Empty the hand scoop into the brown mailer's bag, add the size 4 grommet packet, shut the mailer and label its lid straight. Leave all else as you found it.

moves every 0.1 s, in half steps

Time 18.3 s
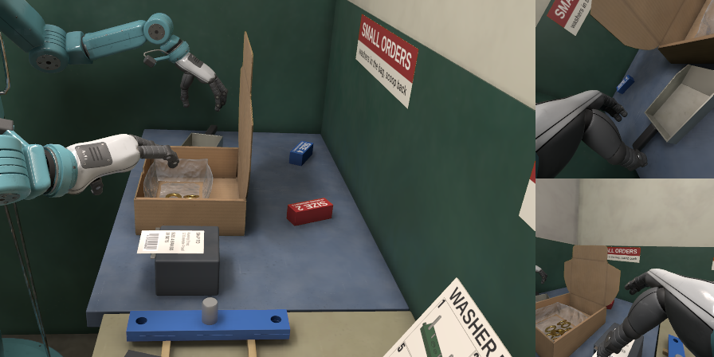C525 R458586436514566574588458520096t515488623i521606624m504606625e364592399 L466609601506598519401503516068t516496624i521412625m504412625e370577594

L493482542t500495500i500504500m500504500
L497492521500500500500t500495500i500505500m500501500
Lt500498500i500501500m500502500
Lt500496500i500503500m500502500
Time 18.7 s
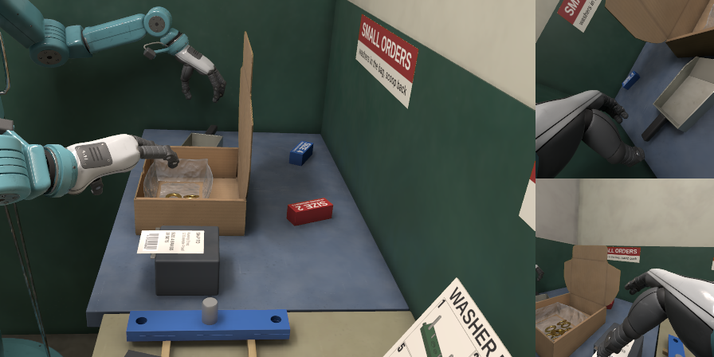C525 R458586436514566574588458520096t515488623i521606624m504606625e364592399 L465607607507598519401504516059t516490624i521416625m504415625e370575596

Lt500501500i500499500m500501500
hold
Li500499500 B503501495
B511503482
B521505464
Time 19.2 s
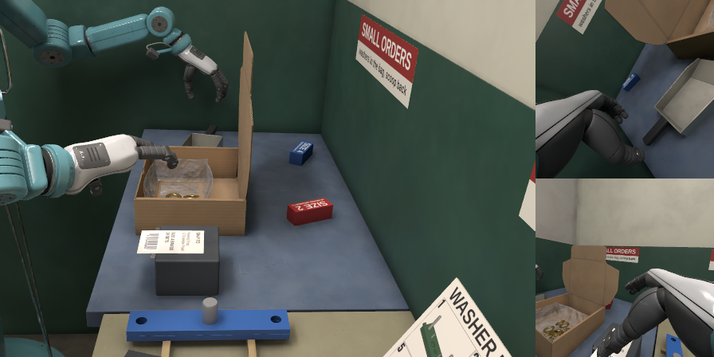C525 R458586434516566574589458518096t515488623i521606624m504606625e364592400 L470606605507598519402504518060t515491624i521416625m504416625e374576596

B530507450
B534508444
B532507446
B526506456
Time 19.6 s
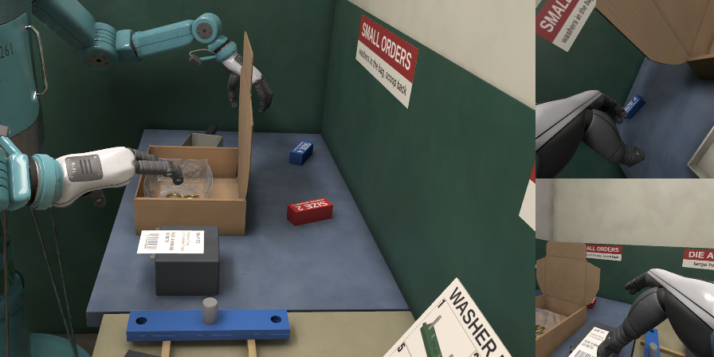C525 R462586423528566570591458504096t515488623i521606624m504606625e363592404 L501607590510598518406503534060t515491624i521416625m504416625e405576597

B516504472
hold
hold
L506494508 B500500500
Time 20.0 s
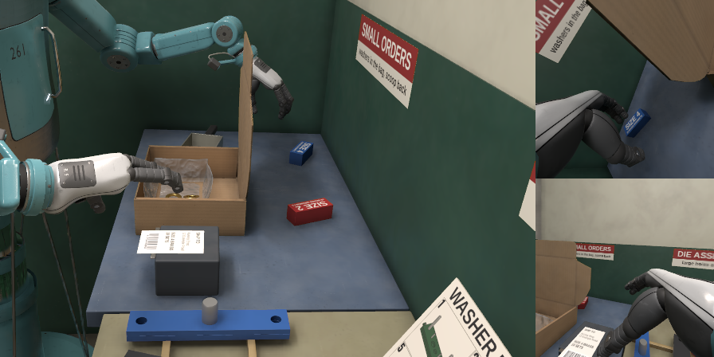C525 R462586419531566569591458499096t515488623i521606624m504606625e363592406 L510607584511598517408503539060t515491624i521416625m504416625e414575596

L520494516499500498500
L540498521497500495500
L548502521496500493500
L555518511496500491500
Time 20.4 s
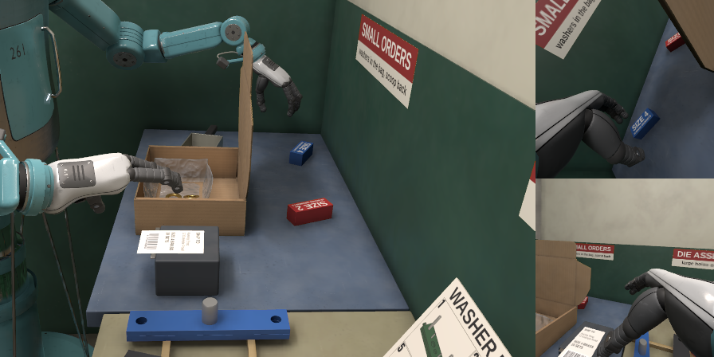C525 R462586419531566569591458499096t515488623i521606624m504606625e363592406 L517606587514598515408507539060t515491624i521416625m504416625e419573594

L560538500494500490500
L562548492494498490500
L557548489496498491500
L542538489
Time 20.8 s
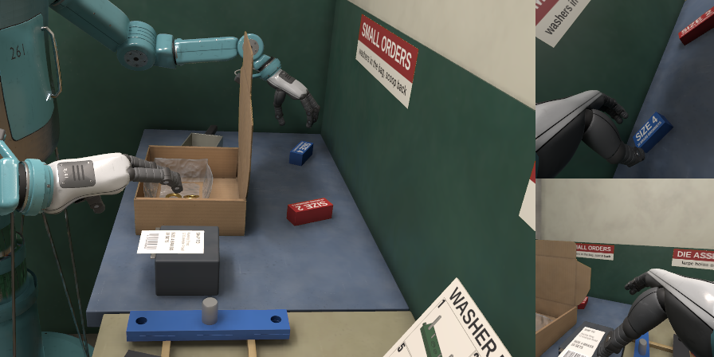C525 R462586419531566569591458499096t515488623i521606624m504606625e363592406 L529614587519597512408513538060t515491624i521416625m504416625e428571587

L527526491499500496500
L514512495
hold
hold
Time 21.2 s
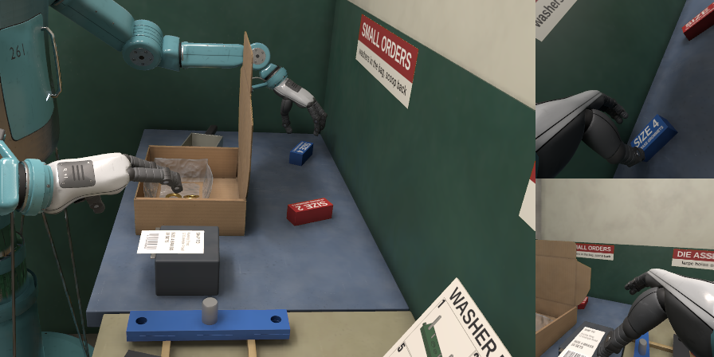C525 R462586419531566569591458499096t515488623i521606624m504606625e363592406 L534618585522597511409516537060t515491624i521416625m504416625e432570584

L500500500
hold
L500504500t500499500i500501500
L502510501
L502520501
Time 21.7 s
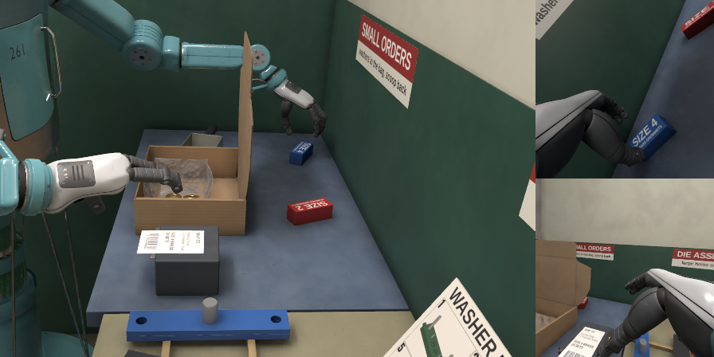C525 R462586419531566569591458499096t515488623i521606624m504606625e363592406 L534619585522597511409516537059t516491624i521416625m504416625e432570583

L504532499500502500500
L504542499
L506546502
L506542502
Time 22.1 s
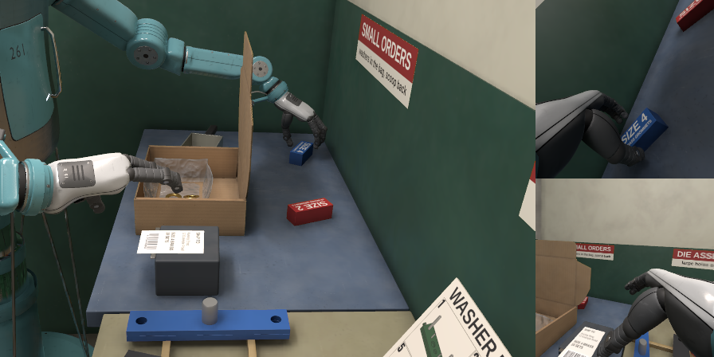C525 R462586419531566569591458499096t515488623i521606624m504606625e363592406 L535629585522597511409516538059t516490624i521417625m504416625e435568580

L504536501
L502524499t500494500i500505500m500506500
L502514501t500489500i500511500m500511500
Lt500488500i500512500m500512500
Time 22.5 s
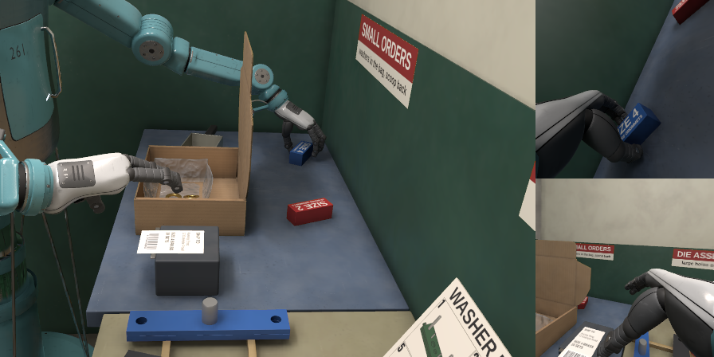C525 R462586419531566569591458499096t515488623i521606624m504606625e363592406 L535633585522597511409516538049t516486624i521421625m504421625e439565576

Lt500489500i500512500m500512500
Lt500501500i500505500m500504500
Lt500497499i500503499
Lt500490498i500505499m500502499
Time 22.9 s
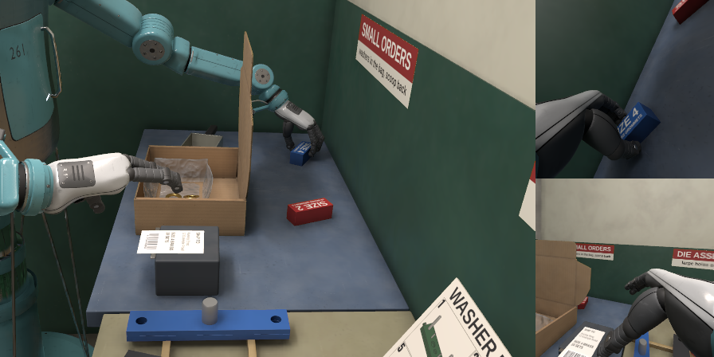C525 R462586419531566569591458499096t515488623i521606624m504606625e363592406 L536633585522597511409516538035t516480624i521431625m504430626e439565576

Lt501484496i500508497m500504498
Lt501486497i500509498
Lt501486497i500511497m500506498
L500500500
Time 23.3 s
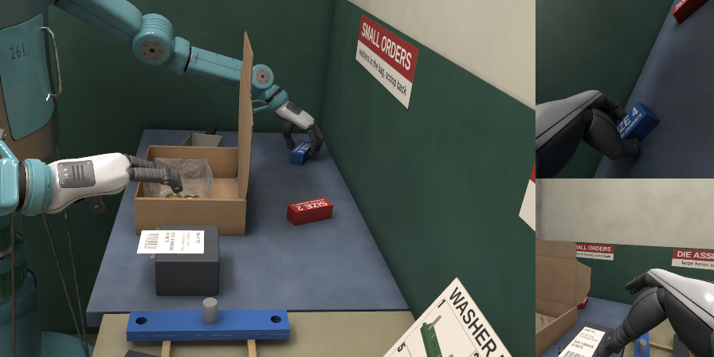C525 R462586419531566569591458499096t515488623i521606624m504606625e363592406 L536633585522597511409516538030t516477624i521432625m504431625e439565576

hold
L500496500
L500488500
L500476500
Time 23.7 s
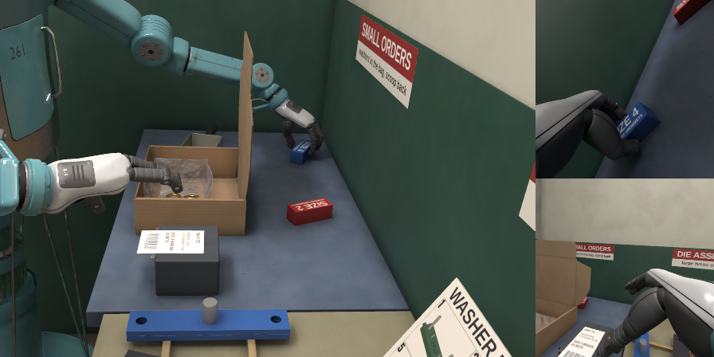C525 R462586419531566569591458499096t515488623i521606624m504606625e363592406 L536632585522597511409516538030t516477624i521432625m504431625e438565577

L500466500
L500464500
L500470500
L498482499
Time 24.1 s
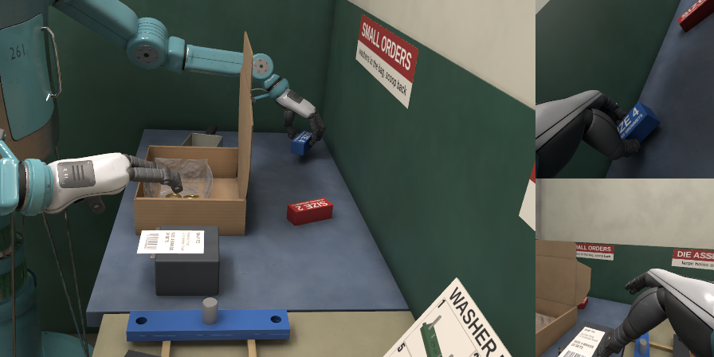C525 R462586419531566569591458499096t515488623i521606624m504606625e363592406 L535625585522597511409516538030t516477624i521432625m504431625e435568580

L500492500
hold
hold
L500498500
L498498501
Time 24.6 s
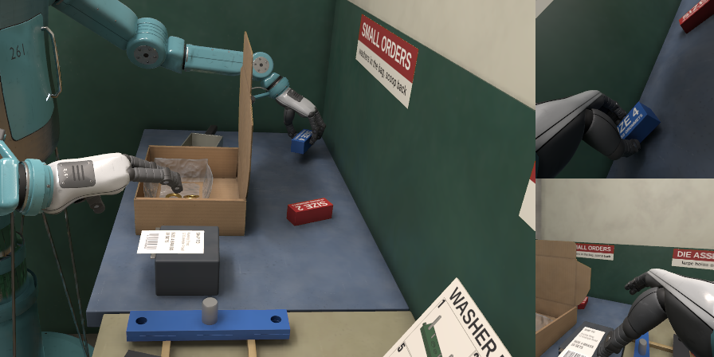C525 R462586419531566569591458499096t515488623i521606624m504606625e363592406 L536624585522597511409516538030t516477624i521432625m504431625e435568580

L486492505
L472484511500498500500
L448470517498496501500
L426458521498494501500
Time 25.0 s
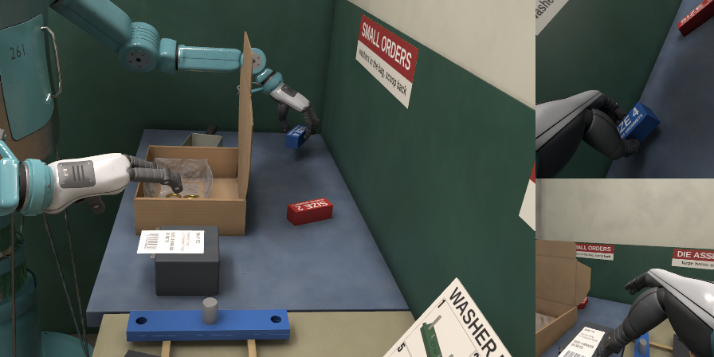C525 R462586419531566569591458499096t515488623i521606624m504606625e363592406 L530621587521597511408516537030t516477624i521432625m504431625e427573586

L411454521500490500500
L406458516500488500500
L403470498498482501500
L401484481498478501500
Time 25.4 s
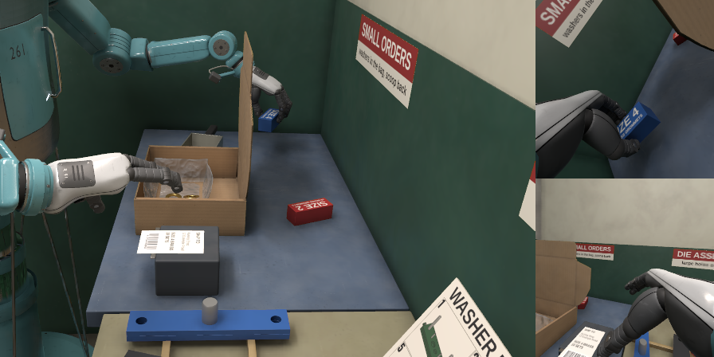C525 R462586419531566569591458499096t515488623i521606624m504606625e363592406 L510613590520597513405516528030t516477624i521432625m504431625e407579596

L399496468498474501500
L397502461498472501500
L401502454498470501500
L406502449499472502500e426540453
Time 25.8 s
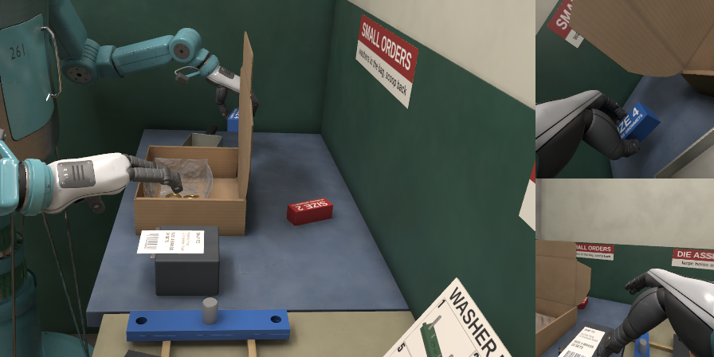C525 R462586419531566569591458499096t515488623i521606624m504606625e363592406 L489612582517597515402516509030t516477624i521432625m504431625e389586594

L422500437499476502500
L438496423499482502500
L453494406500486500500
L462494396500490500500
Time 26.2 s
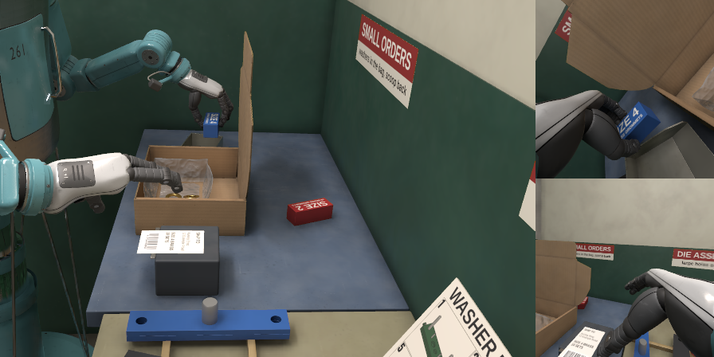C525 R462586419531566569591458499096t515488623i521606624m504606625e363592406 L475611567515597517401516495030t516477624i521432625m504431625e380594581

L468492392498492501500
L469490392498492501500
L469490394500492500500e516512448
L468492396500492500500e533504478
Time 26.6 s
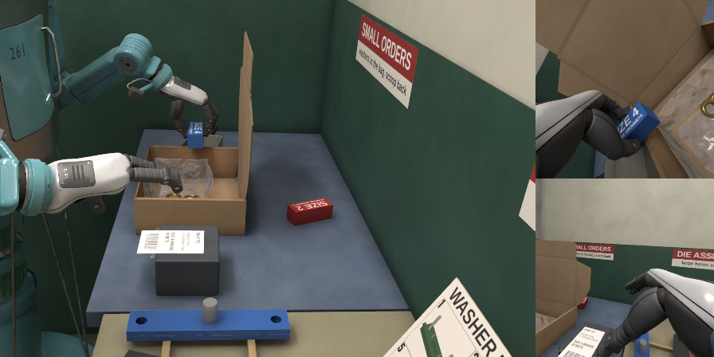C525 R462586419531566569591458499096t515488623i521606624m504606625e363592406 L468609544514598517402516488030t516477624i521432625m504431625e380598566

L473502408500492500500e538500490
L477514423499494502500e522500479
L485536450e498502483
L491554473e491500504
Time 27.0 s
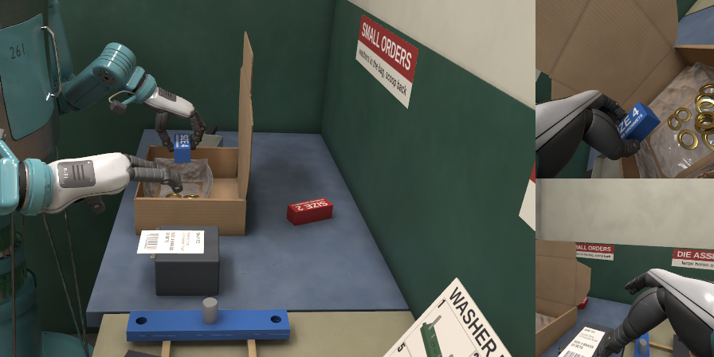C525 R462586419531566569591458499096t515488623i521606624m504606625e363592406 L463611529513597518403516484030t516477624i521432625m504431625e385598563

L496564491e487500517
L501564498498500499500e485498517
L498556499e485498510
L498544499t501489498i499507499m501503500e490498508
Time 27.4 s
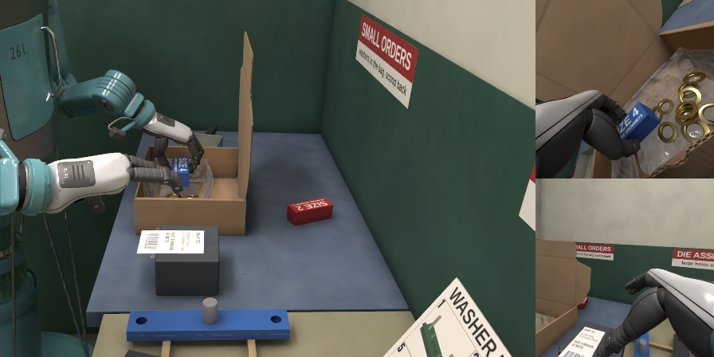C525 R462586419531566569591458499096t515488623i521606624m504606625e363592406 L462626527513598518403516484030t516477624i521432625m504431625e382598566

L499530502500500500500t500496500i500502500m500501500
L501518502t500501500i500499500m500499500
L500508500t500501500
L500502500t500501500i500498500m500498500
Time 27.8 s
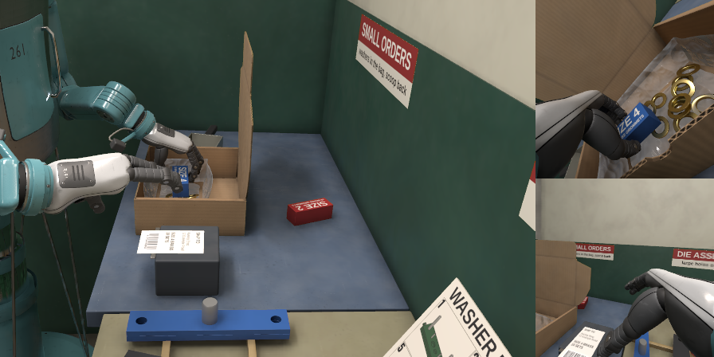C525 R462586419531566569591458499096t515488623i521606624m504606625e363592406 L462630527513598518403516484034t515479624i521431625m504430625e381598566

Lt500502500i500498500m500497500
L500496500t500505500i500494500m500494500
L500486500t500506500i500493500m500494500
L500472500t500504500i500494500m500495500
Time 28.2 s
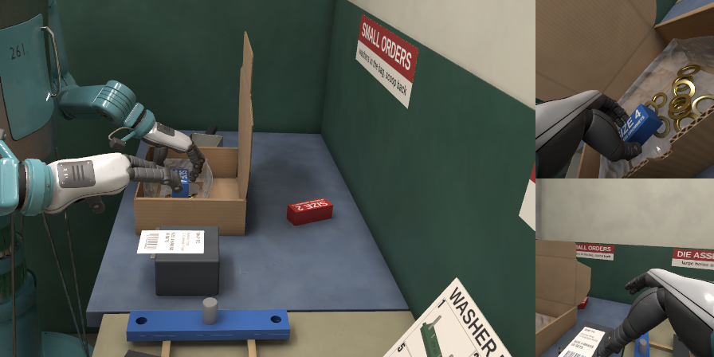C525 R462586419531566569591458499096t515488623i521606624m504606625e363592406 L462629527513598518403516484043t515483624i521425625m504424625e381598566

L500448500
L501428498i500498500
L499418498m500499500
L499422498e532500482
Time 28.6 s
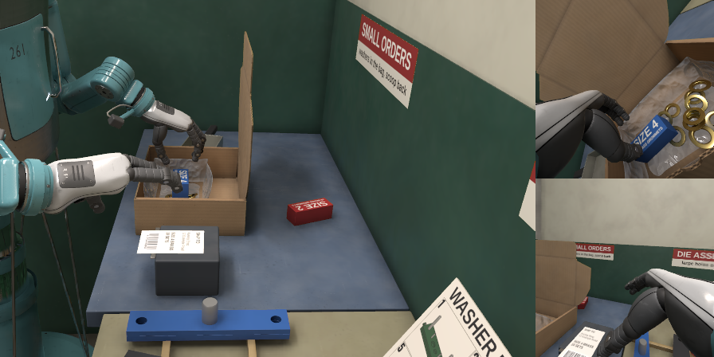C525 R462586419531566569591458499096t515488623i521606624m504606625e363592406 L462615526513598517403516484048t515485624i521422625m504422625e384598563

L500438500e531500486
L500460500e522500487
L498480499e510500492
hold
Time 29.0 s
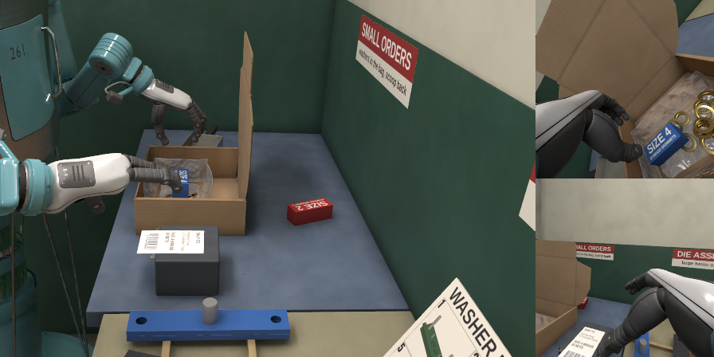C525 R462586419531566569591458499096t515488623i521606624m504606625e363592406 L462606526513598517403515484048t515485624i521422625m504421625e389598561

hold
hold
R500494500e494490490 L502494501
R500480500e485468473 L500480500e500482500
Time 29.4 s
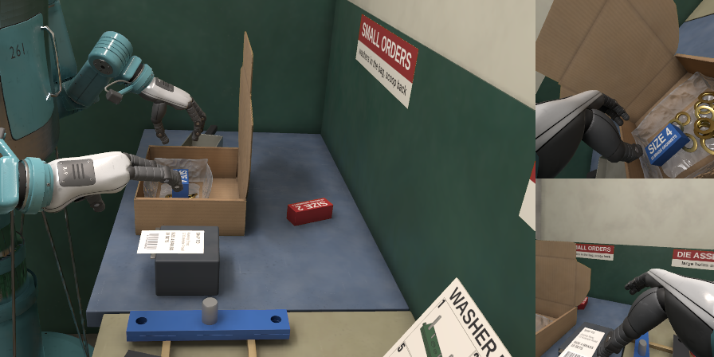C525 R463585419531566569591458499096t515488623i521606624m504606625e363591405 L462605526513598518403516484048t515485624i521422625m504421625e389598561

R498464499e481446464 L500464500e501466498
R498454499e481436462 L500454500e501456498
R500454500e485436465 L500452500e501454498
R500460500e487440472 L500460500e496456501
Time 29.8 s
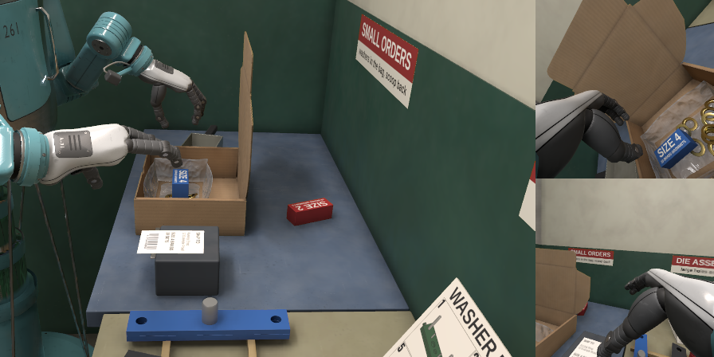C525 R462575419531566569591458499096t515488623i521606624m504606625e359579397 L462595526513598518403516484048t515485624i521422625m504421625e389590561

R500476500e489452478 L500478500e493466502
Re492474485
R502502501
hold
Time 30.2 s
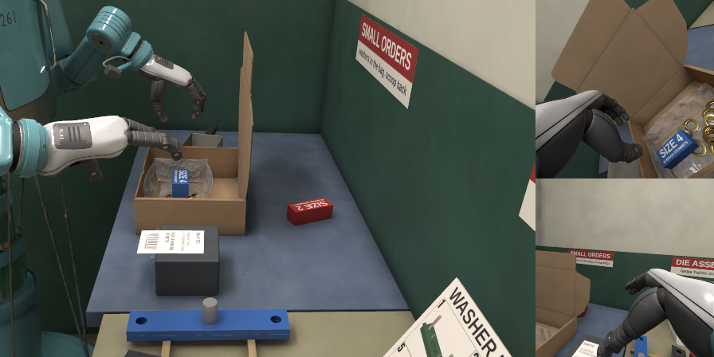C525 R462574419531566569591458499096t515488623i521606624m504606625e358572394 L462594526512598518403515484048t515485624i521422625m504421625e388585561

R500498500
hold
hold
B495499509
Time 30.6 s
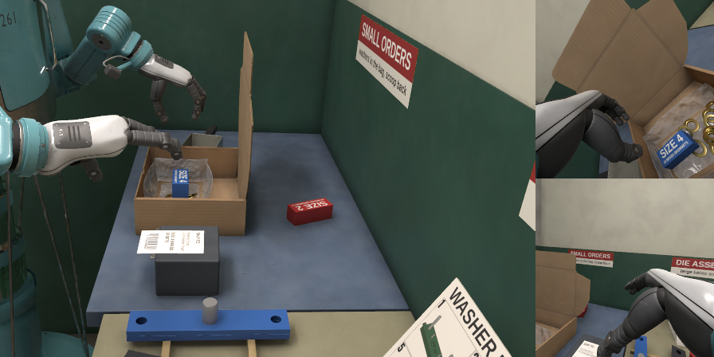C525 R462573419531566569591458499096t515488623i521606624m504606625e358573394 L462593527513598518403515484048t515485624i521422625m504421625e389585561

B487498526
B478496543
B472494553
B470494556
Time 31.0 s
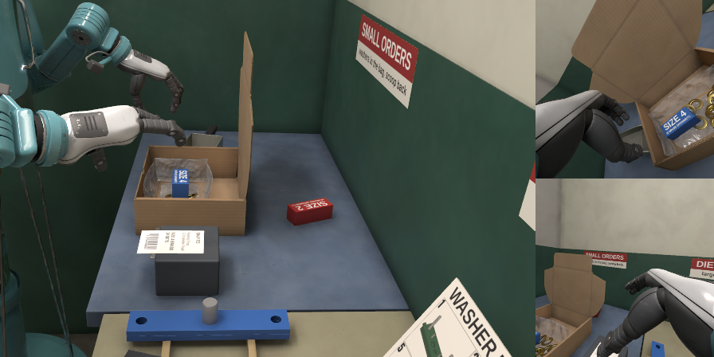C525 R462573429523566572590458510096t515488623i521606624m504606625e361573391 L449593536510598519405515473048t515485624i521422625m504421625e372585561

B473495551
B480496538
B490498520
hold
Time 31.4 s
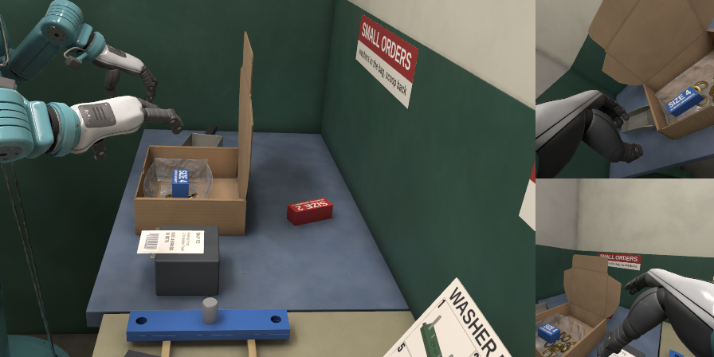C525 R459573439514566574588458520096t515488623i521606624m504606625e364573389 L434593543508598520409516461048t515485624i521422625m504421625e354585559

hold
hold
hold
hold
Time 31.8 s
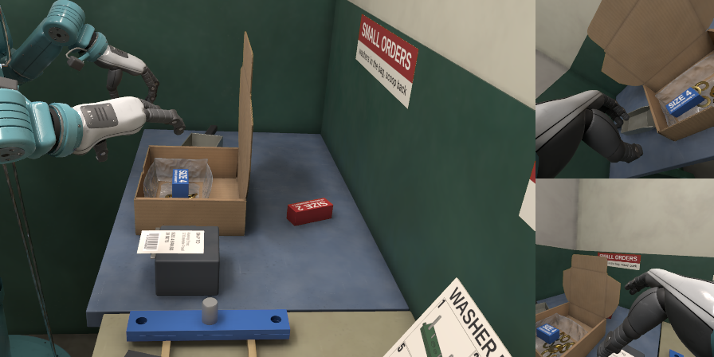C525 R460573439515566574588458520096t515488623i521606624m504606625e364573390 L435593543508598520409516462048t515485624i521422625m504421625e355585559

hold
hold
R496494498499496497500t500506501i500494501m500494500 L506494497502506501500
R495484497496492495500t500511501i500489501m500488500 L516488493504512500500
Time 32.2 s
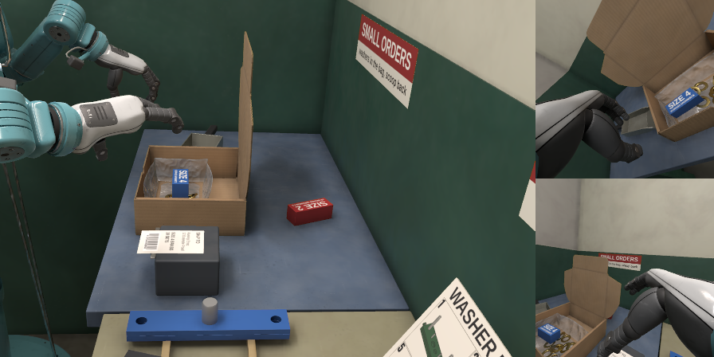C525 R459573439514566574588457521096t515489623i521604625m504605625e364572389 L435593543508598520408515463048t515485624i521422625m504421625e356585560

R492474493493486492500t500511501i500488501m500488500 L526478487507520499500
R487464491491482488500t500512500i500488500m500488500 L536470481510528499500
R484458487487478486500t500512500i500489500m500488500 L542466477512534500500
R483456489487476486500t500512500i500489500m500488500 L545464477513536501500
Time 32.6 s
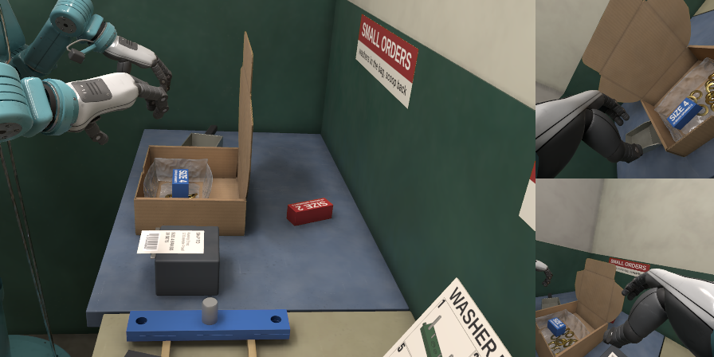C525 R457566437511570571581453535069t515504624i521588626m504589625e367569384 L442587539513596525403518482048t515485624i521422625m504421625e363583561

R485456490488476484500t500502500i500499500m500496500 L547464478513536501500
R484456487488476484500t500509500i500495500m500498500 L547464478512536500500
R484454487488476484500t500501500i500498500m500498500 L545462477512536500500e556474522
R483454489488476484500t500504500i500496500m500495500 L545462477512536500500e564464537
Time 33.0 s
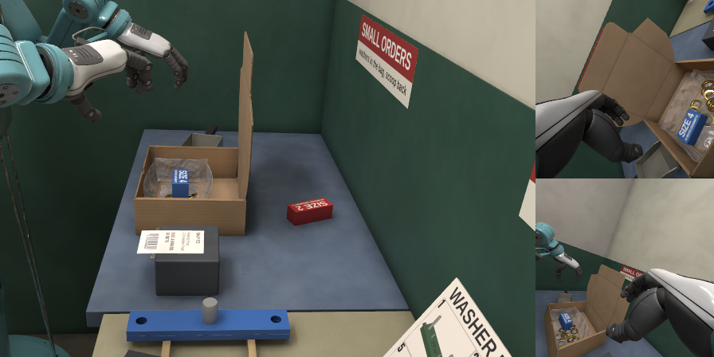C525 R453556433507576565565448554054t515513625i521581626m504583625e372565379 L453578534521593531403518514048t515485624i521422625m504421625e375579564

R483456489487476486500m500499500 L546464479512536500500e565456540
R483456489487474486500t501514498i500491499m500496499 L546464479512536500500e560452540
R483456489489474487500t500501500i500498500m500498500 L544464478512536500500e555454528
R483454489490476485500t500505500i500496500m500496500 L544462478512536500500e549458515
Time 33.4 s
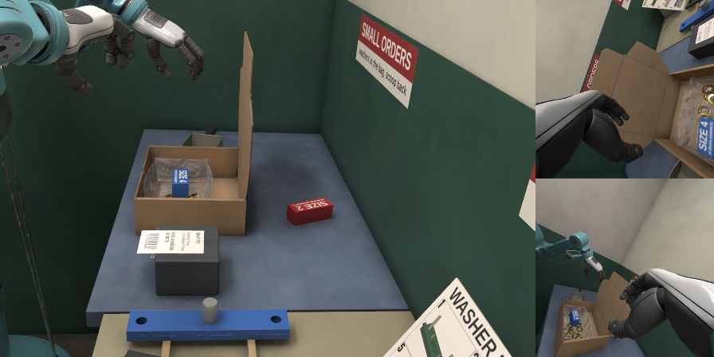C525 R449546431504581559549447570044t516519624i521576625m504579625e378559374 L463570529530590532410515540048t515485624i521422625m504421625e388569572

R483454489488476484500t499495500i500503500m500499500 L546464479513536501500
R483456489488476484500t500497500 L546462479512536500500
R483456489487476486500i500502500m500501500 L544462478512536500500
R483456489487476486500 L545462477512536500500
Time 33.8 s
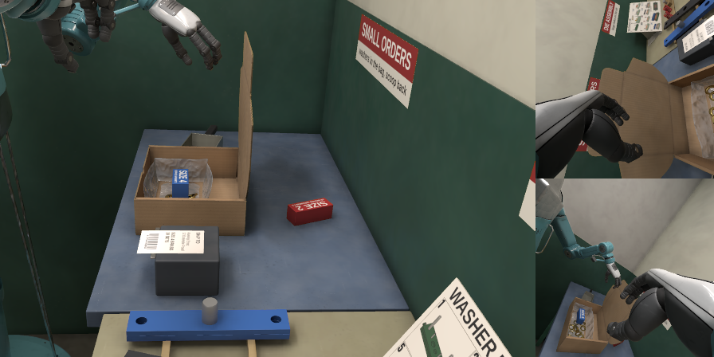C525 R445537428504586551529450582048t515516624i521578625m504578625e385553370 L473562525538587532424510564048t515485624i521422625m504421625e397561573

R483454489488476484500 L547464478512536500500e543442512
R484458491488476484500 L545466481512536500500e540438518
R492468498487476486500 L540470490513536501500
R505482507487476486500 L533480498513536501500
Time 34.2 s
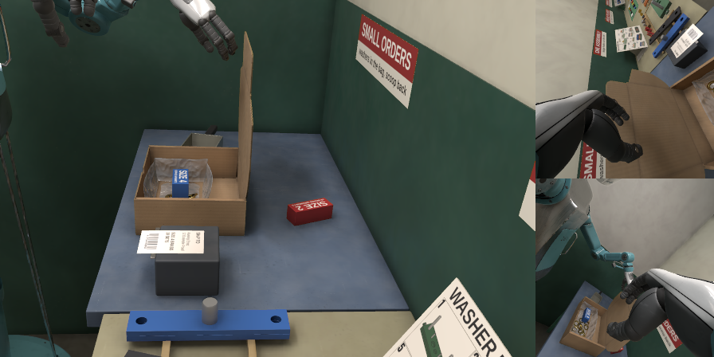C525 R443529427505590544509456589048t515515624i521578625m504578625e391545366 L482556521546584529443503582048t515485624i521422625m504421625e406549575

R525502521487476486500 L524492511512536500500
R541520534490478485500 L514504524512536500500
R546528541490478485500 L509512533511534501500
R546530541489478487500e535420487 L508514532511532501500
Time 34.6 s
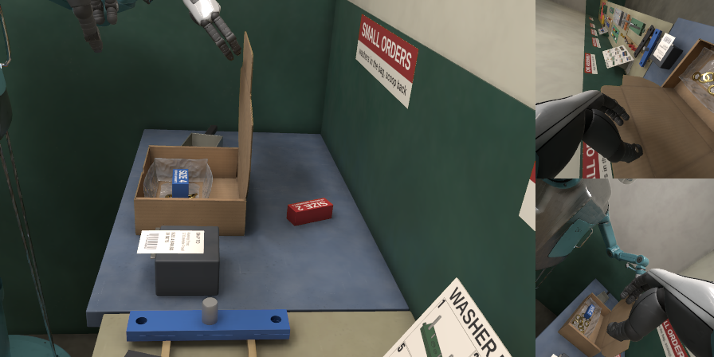C525 R451533434507593537489464592048t515515624i521578625m504578625e399533364 L486556526552582524466495594048t515485624i521422625m504421625e406545579

R543530535491482488500e538436498 L505512528511528501500
R539528528492486489500e544488515 L504510525509526500500
R536526529492486489500e555528533 L504510525509524500500
R542530537491482488500 L506514526511528501500
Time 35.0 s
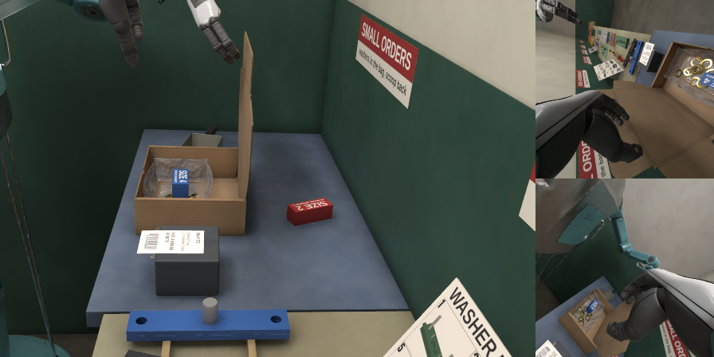C525 R460539440510594532475471592048t515515624i521578625m504578625e409528366 L487559531556580519484488598048t515485624i521422625m504421625e405543583

R550532541487480486500 L508514532512532500500
R553536545487478486500 L508516536513534501500
R552536547488476484500e565518561 L509514537513536501500
R551536544488476484500 L508514536513536501500
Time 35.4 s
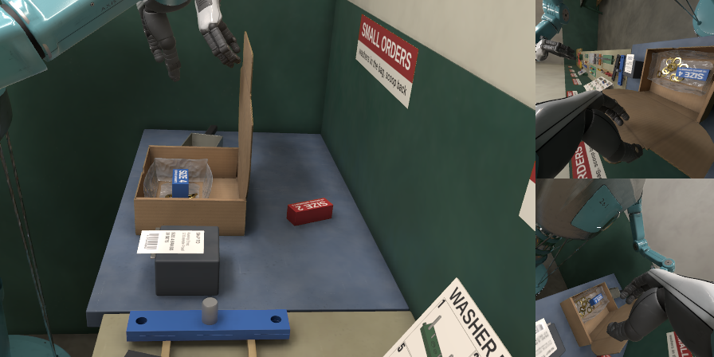C525 R471547449515595526457483589048t515515624i521578625m504578625e424535380 L489562538560579511510479597048t515485624i521422625m504421625e406540585

R551536544486478483500 L508514536513536501500
R553538545486478483500 L508516536513536501500
R553536545488476484500 L509514534513536501500
R551536544487476486500 L509516534513536501500
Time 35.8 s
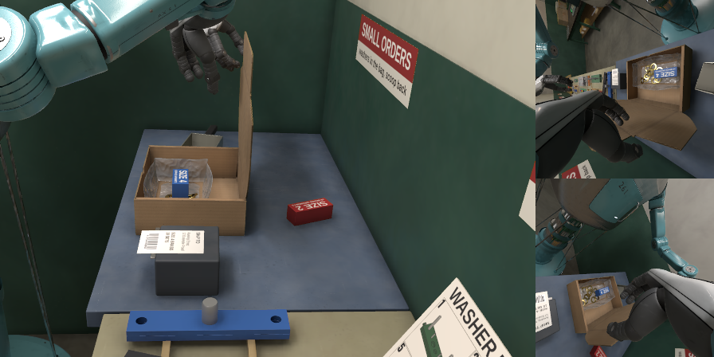C525 R482555458522596520441496580048t515515624i521578625m504578625e435537394 L491565546562579503534470589048t515485624i521422625m504421625e407536585

R551538544487478486500 L510514535513536501500
R552538542488478484500 L510514535513536501500
R552536542488478484500 L509514534514536499500
R550536541488478484500 L509514534514534499500
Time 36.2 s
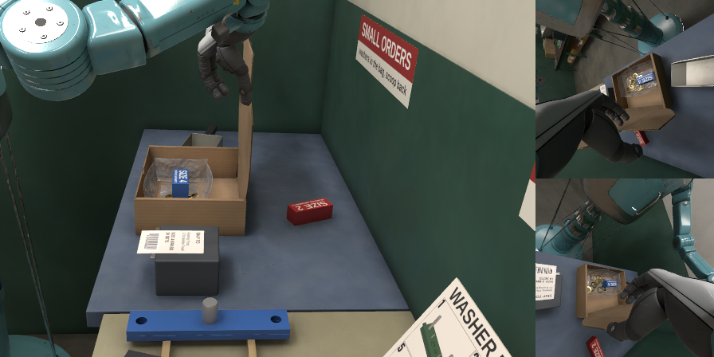C525 R494563467528595516428510569048t515515624i521578625m504578625e443535408 L492568553561579494556462573048t515485624i521422625m504421625e411531582

R548534542488478484500 L509514534513532501500
R539526533491484488500 L506510526511526501500
R527518522493490492500 L504506518509520500500
R515510510497494494500
